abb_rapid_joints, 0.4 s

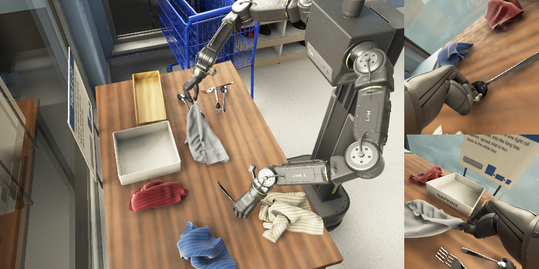R joints 67 48 -88 91 55 -36 58, 592 -162 927, -1 34 -94, 100 9 2, 0, tips 14 34 105, 18 44 106, 3 38 106, -11 38 102, -23 40 92. L joints 48 58 -82 87 28 -43 80, 538 351 814, 2 -7 -100, -94 -35 1, 0, tips 18 -37 68, 15 -36 103, 5 -36 62, -9 -34 55, -19 -33 50. Torso joints 797. Base. Camera 789 919 1906, -14 -66 -74, -97 24 -3
T_ROB_R: MoveAbsJ [66.9,48.1,-88.0,91.1,55.3,-35.5,57.9], vmax, fine, tool0;
T_ROB_R: g_MoveTo 0.0;
T_ROB_R: Set_thumb [13.6,34.1,104.7];
T_ROB_R: Set_index [18.4,43.9,106.1];
T_ROB_R: Set_middle [3.2,38.3,105.7];
T_ROB_R: Set_ring [-10.7,38.4,102.4];
T_ROB_R: Set_little [-23.4,39.9,92.0];
T_ROB_L: MoveAbsJ [48.4,58.2,-81.9,87.0,27.8,-42.6,80.3], vmax, fine, tool0;
T_ROB_L: g_MoveTo 0.0;
T_ROB_L: Set_thumb [17.5,-37.2,67.6];
T_ROB_L: Set_index [15.1,-36.3,103.1];
T_ROB_L: Set_middle [5.3,-36.4,62.4];
T_ROB_L: Set_ring [-8.6,-34.1,55.4];
T_ROB_L: Set_little [-18.8,-32.9,49.8];
Set_torso [797.4];
Set_base [0.0,0.0,0.0];

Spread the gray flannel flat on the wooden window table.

T_ROB_R: MoveAbsJ [66.9,48.0,-88.0,91.1,55.4,-35.6,57.9], vmax, fine, tool0;
T_ROB_R: Set_thumb [18.2,69.6,82.9];
T_ROB_R: Set_index [15.2,22.2,95.0];
T_ROB_R: Set_middle [4.5,28.1,99.4];
T_ROB_R: Set_ring [-10.7,38.8,102.4];
T_ROB_L: MoveAbsJ [49.5,59.5,-82.4,79.2,34.5,-35.4,72.5], vmax, fine, tool0;
T_ROB_L: Set_thumb [17.5,-37.5,67.6];
T_ROB_L: Set_index [13.0,-48.2,106.5];
T_ROB_L: Set_ring [-8.6,-34.1,55.3];
T_ROB_L: Set_little [-18.3,-33.2,50.3];
Set_base [0.0,-0.1,0.0];
